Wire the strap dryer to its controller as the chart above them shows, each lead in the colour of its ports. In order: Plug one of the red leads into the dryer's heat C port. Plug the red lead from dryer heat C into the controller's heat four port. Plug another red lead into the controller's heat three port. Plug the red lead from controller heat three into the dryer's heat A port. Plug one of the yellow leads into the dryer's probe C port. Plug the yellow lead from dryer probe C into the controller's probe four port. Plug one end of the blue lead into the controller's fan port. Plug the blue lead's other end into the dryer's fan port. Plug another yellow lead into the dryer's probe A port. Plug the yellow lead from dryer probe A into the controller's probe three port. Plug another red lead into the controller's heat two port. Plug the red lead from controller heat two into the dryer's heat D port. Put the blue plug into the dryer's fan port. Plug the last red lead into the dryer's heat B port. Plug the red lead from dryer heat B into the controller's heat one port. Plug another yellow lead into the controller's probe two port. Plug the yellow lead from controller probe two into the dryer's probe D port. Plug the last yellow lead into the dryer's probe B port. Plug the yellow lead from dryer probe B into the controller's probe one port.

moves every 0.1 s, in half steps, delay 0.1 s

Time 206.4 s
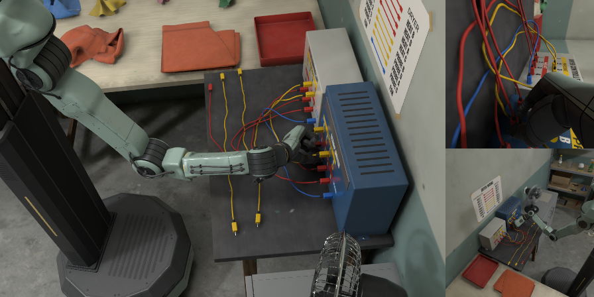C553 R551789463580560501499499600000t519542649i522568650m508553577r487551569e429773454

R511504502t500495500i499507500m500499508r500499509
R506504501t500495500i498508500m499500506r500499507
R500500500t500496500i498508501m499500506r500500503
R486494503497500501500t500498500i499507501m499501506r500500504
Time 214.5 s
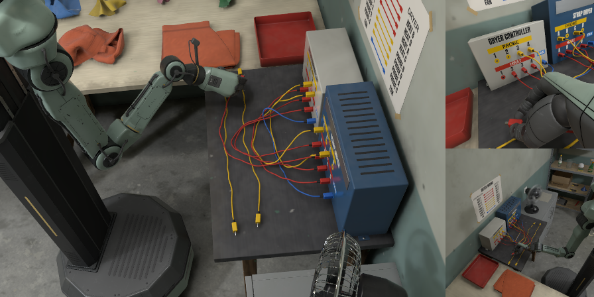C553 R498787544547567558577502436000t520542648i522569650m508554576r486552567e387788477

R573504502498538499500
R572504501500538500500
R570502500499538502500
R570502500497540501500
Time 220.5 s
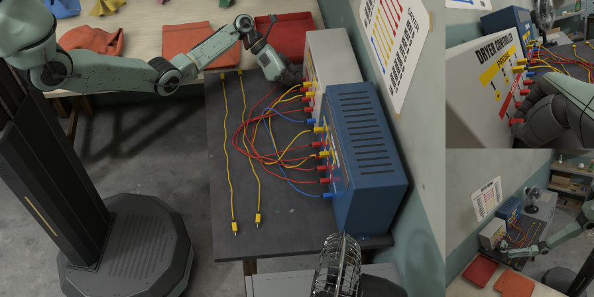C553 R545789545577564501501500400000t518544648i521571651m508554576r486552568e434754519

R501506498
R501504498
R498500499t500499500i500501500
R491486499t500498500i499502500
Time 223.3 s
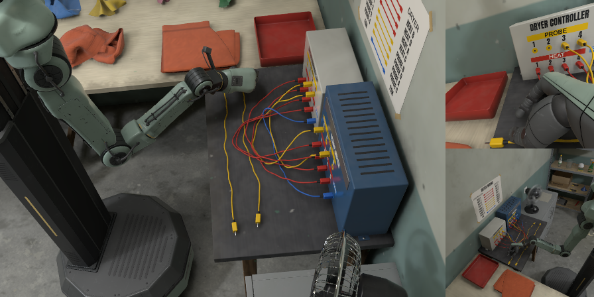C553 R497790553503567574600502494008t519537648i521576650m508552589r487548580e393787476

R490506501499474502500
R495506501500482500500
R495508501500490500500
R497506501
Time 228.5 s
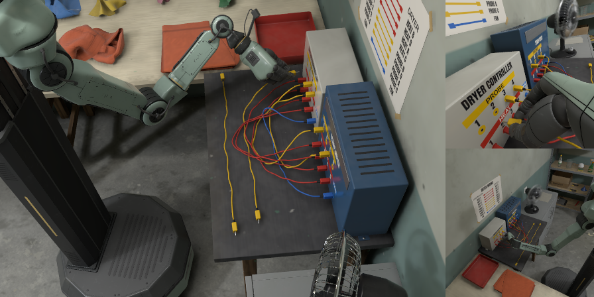C553 R535772533573567514518501402001t521542648i522570649m509554575r487552567e423769506

R518500497498522499500t502512496i502488496
R518500497500512500500t501507498i501493498
R518500497t501505499i501495499
R512500500
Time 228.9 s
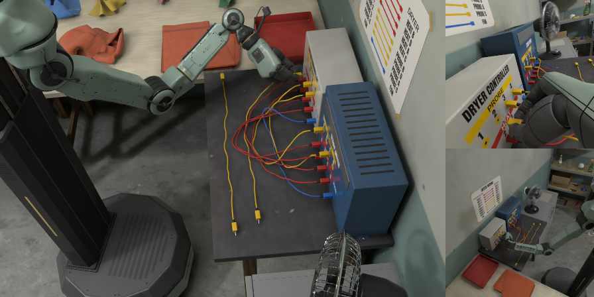C553 R540772532574567505507500400002t521542648i522570650m509554575r487552567e428765509

hold
Rt501507498i501493498
hold
R501500498499502502500t501508498i501491497
R504498500501508503500t501511497i501488496
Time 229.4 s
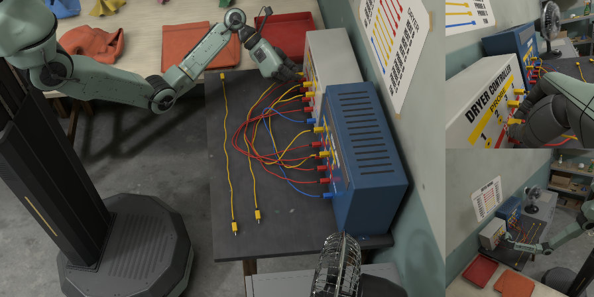C553 R540772532574567506507500400002t521542648i522570650m509554575r487552567e428764509

R508496502501512503500
R508498502499510502500i502488496
R509498501499504502500t502512496
R507498500
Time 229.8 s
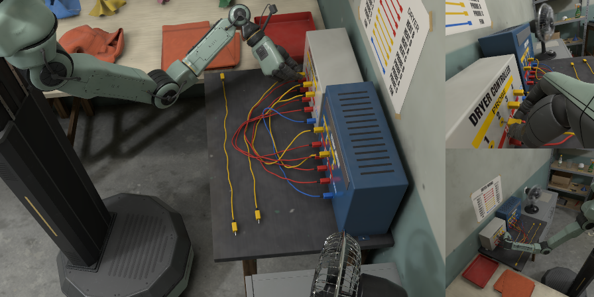C553 R542772533573568500500500400001t521542648i521570650m509554575r487552567e432760512

R507498500
R507502500
R508502502t502512496i502487495
Rt503515495i503484494
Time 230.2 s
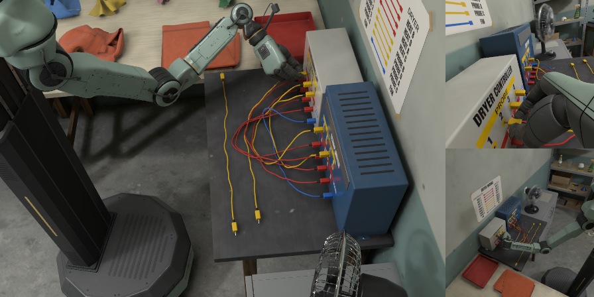C553 R543771533573569500500500400001t520542648i521570650m509554575r487552567e433759513

Rt503518494i503481493
R505500499t503521493i504478492
Rt504523491i505476490
Rt504526490i505473488
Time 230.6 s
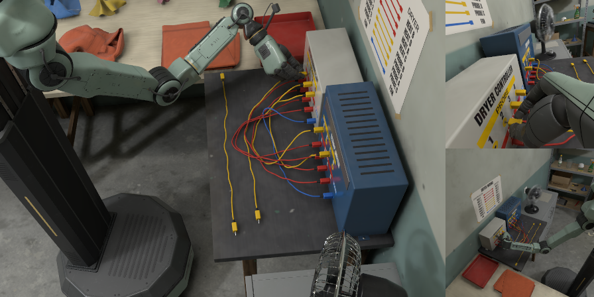C553 R543771533573569500500500400000t520543648i522570650m509554575r487552567e433759513

hold
Rt505525490i497473487
R501502503i502473488
R503504502501498494500
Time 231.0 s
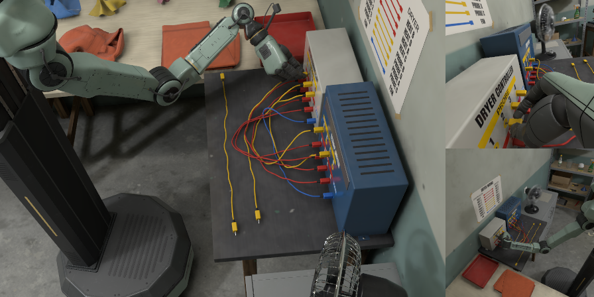C553 R543771533573569500500500400000t519543648i523569650m509554575r487552567e433759513

R505508503501500487500t507524491i504476490
R506508501502500489500t507525490
R511504502t507526490i503473488
R511502502i494472486
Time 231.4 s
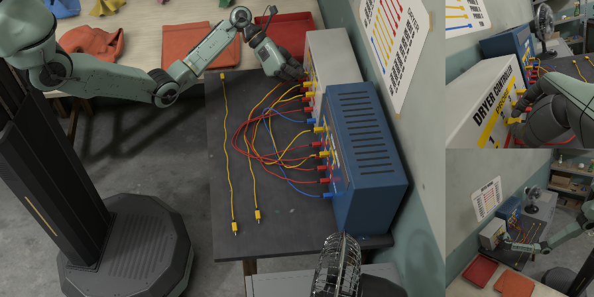C553 R544772533577564501500501400000t520544648i534567650m509554575r487552567e432760512

Rt504526490i494476489
Ri501474488
hold
hold
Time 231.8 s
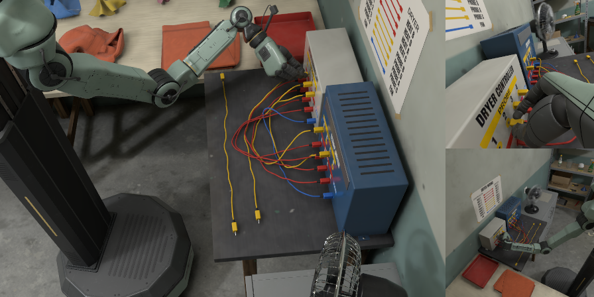C553 R545771533578563501500501400000t515543648i522569649m509554575r487552567e432760512

R508506502498500503500t508525491i505475490
R511504504499500506500i504476490
R513506506t508524491
R514508504
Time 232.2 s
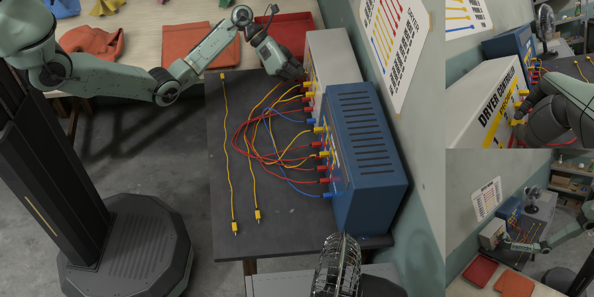C553 R545771533576565500500500400000t514544648i521569650m509554575r487552567e433758513

R514508504t507522492i504476490
Rt508522492
hold
Ri504477491
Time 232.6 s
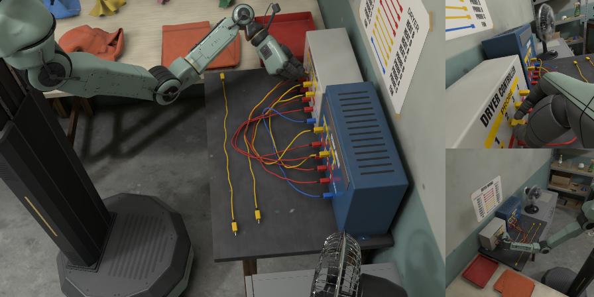C553 R545771533576565500500500400000t514544647i521570650m509554575r487552567e434758513

R512508503
R514508499
R515508495
hold
R515510498
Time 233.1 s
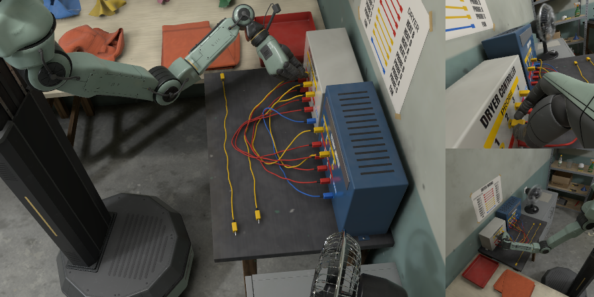C553 R545771533576565500500500400000t513544647i521569650m509554575r487552567e434758513

hold
hold
hold
R513508498
R514508499
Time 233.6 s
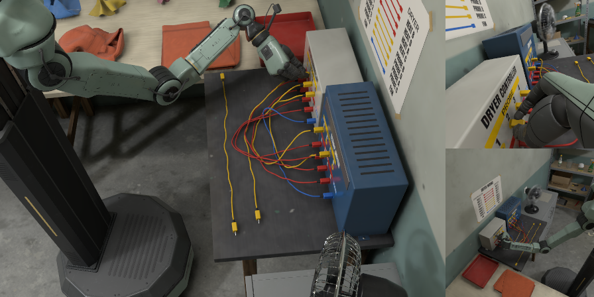C553 R546771533576565501500500400000t513544647i522569650m509554575r487552567e434758513

hold
hold
R513510498
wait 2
R510508499500500500500t504511497i502488496
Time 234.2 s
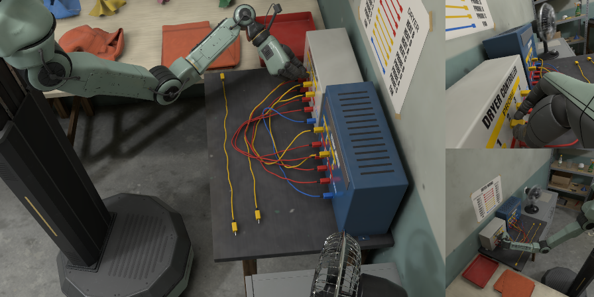C553 R546771533576565501500500400000t513544647i522569650m509554575r487552567e434758513

R508508498t500501500i500499500
R505510499t500499500i500501500
hold
R501504498t501500500i500501500
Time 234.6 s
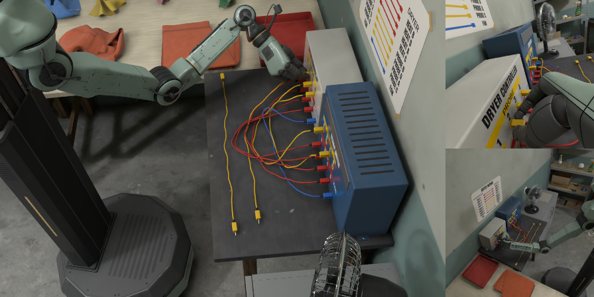C553 R547772533576565500500500400003t513541648i521571650m509554575r487552567e434758512

R494496499i500501500
R485490498t500498500i499504500
R474482496499498502500t500498499i499503500
R468476488500492507500
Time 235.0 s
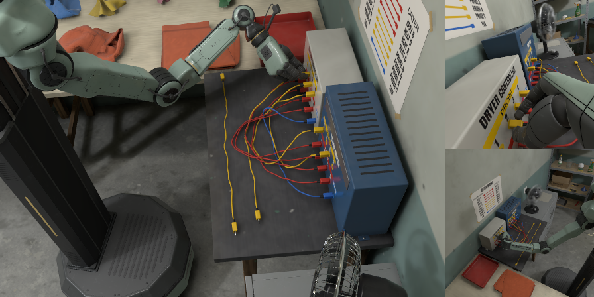C553 R544770532576565501501500400006t513539648i521574650m509554575r487552567e432760512

R465474481501486514500
R467476473498482522500t502499501m500499505r500498504
R473480467496478526500t504499501i500501500r500497508
R477484461496476526500t505499501m499499509r500497508
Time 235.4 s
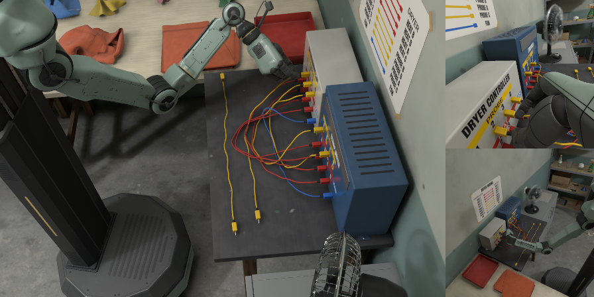C553 R536765527564576510515500401007t515537648i521574650m509553579r487550571e430765507

R480488455494474525500i500501500m499500504r500499507
R483492450494474525500r500499505
R486496445492476525500t501500500m500500503
R490498443490476524500m500500503
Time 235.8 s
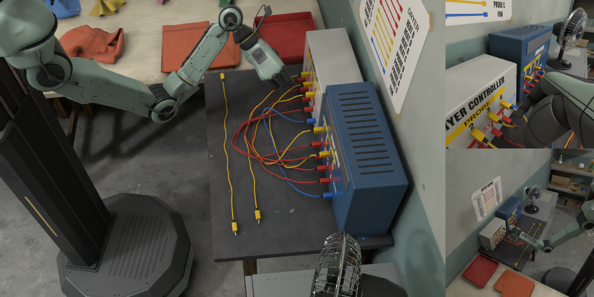C553 R532763518548586517532501405008t518537648i521575650m508553583r487548578e431767502

R492500439490476524500
R493502435490476524500m500500503
R495506431488476523500
R494510429487476522500
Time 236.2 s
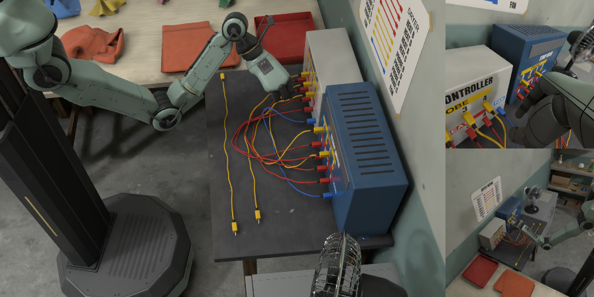C553 R529764502526595516551501414008t519537648i521576650m508553588r487548579e435767492

R492510428485476521500m500500502
R493512426485476521500
R492514425483476520500
R492514425481476519500
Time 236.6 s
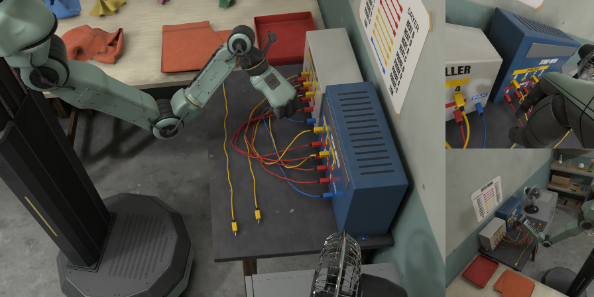C553 R526767485507599508566501425008t519537648i521576650m508553590r487548579e437768484

R490514424481476519500
R488516423482476517500
R487518425481476516500
R486516426479476515500
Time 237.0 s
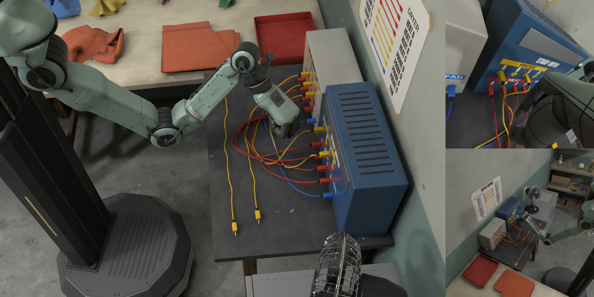C553 R523771468493600494579501439008t519537648i521576650m508553590r487548579e436769477

R485516428477476514500
R482518429478476513500
R479520431477476512500
R479520434477476512500
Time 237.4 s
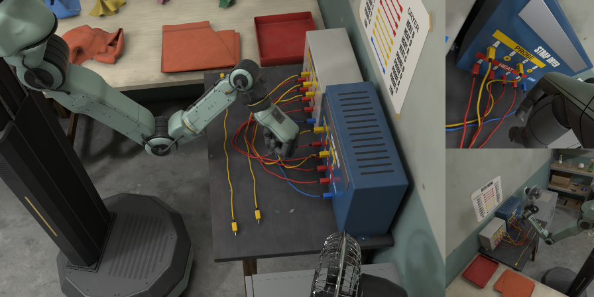C553 R519775451486596475589501455008t519537648i521576650m508553590r487548579e432773471

R478518435475476511500
R475520441476476509500
R475520445476476509500
R475520448475476506500
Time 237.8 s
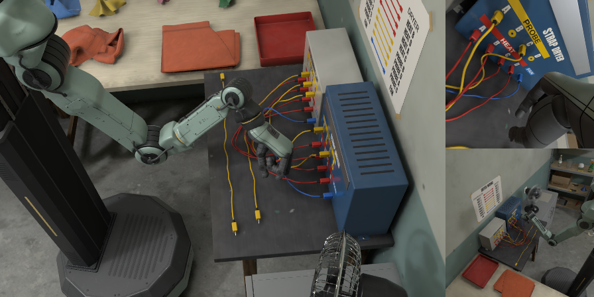C553 R514779436486588455596502473008t519537648i521576650m508553590r487548579e424777467

R473522451474474505500
R472524457474474505500
R473524463475476503500
R475524468474476501500
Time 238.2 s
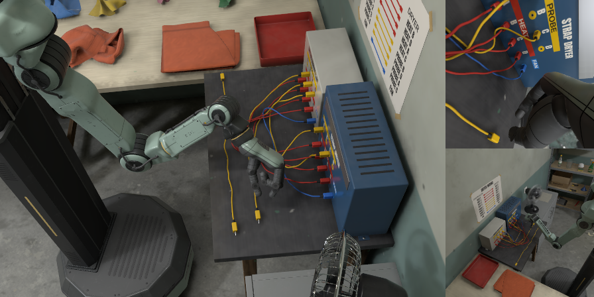C553 R509784425493577437600502492008t519537648i521576650m508553590r487548579e411783465

R477524477474476501500
R480522486478480501500
R485518491484484500500
R488518493489492498500
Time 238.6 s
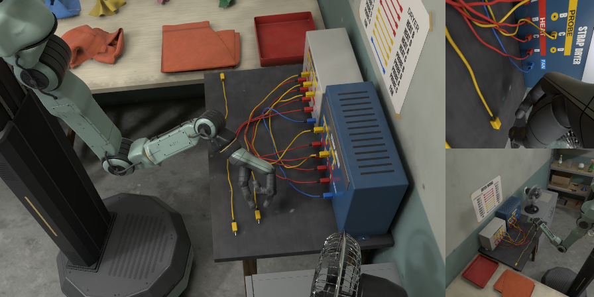C553 R505787421503567425600502506008t519537648i521576650m508553590r487548579e400786466

R491518495
R497510498500498500500
hold
R500500500500500500500
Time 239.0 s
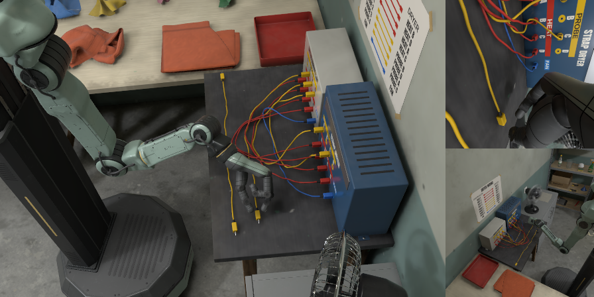C553 R504790420506564424600501509008t519537648i521576650m508553590r487548579e394788466

hold
R500502500
R500514500
R503528499
R503530499
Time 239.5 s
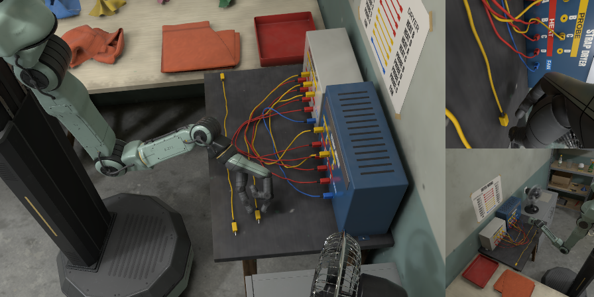C553 R504793420506564424600502509008t519537648i521576650m508553590r487548579e393788466

R500528500
R500522500
R500514500
R500508500
